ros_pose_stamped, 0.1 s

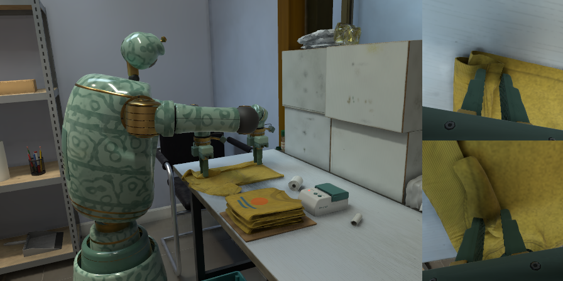R 378 17 779, -1 1 -100, -1 -100 -1, 22. L 644 52 774, -1 0 -100, -1 -100 0, 20. Base. Camera -53 -1219 1228, 34 91 -24, 93 -37 -6
right_pose: {position: {x: 0.3776, y: 0.0170, z: 0.7788}, orientation: {x: -1.000, y: 0.003, z: 0.003, w: 0.006}}
right_gripper: {position: 0.0219}
left_pose: {position: {x: 0.6441, y: 0.0524, z: 0.7740}, orientation: {x: -1.000, y: 0.004, z: 0.003, w: 0.002}}
left_gripper: {position: 0.0196}
base: {forward: 0.0000, left: 0.0000, turn_left: 0.000}

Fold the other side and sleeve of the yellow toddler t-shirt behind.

right_pose: {position: {x: 0.3772, y: 0.0140, z: 0.7783}, orientation: {x: -1.000, y: 0.003, z: 0.003, w: 0.006}}
left_pose: {position: {x: 0.6446, y: 0.0504, z: 0.7733}, orientation: {x: -1.000, y: 0.005, z: 0.003, w: 0.002}}
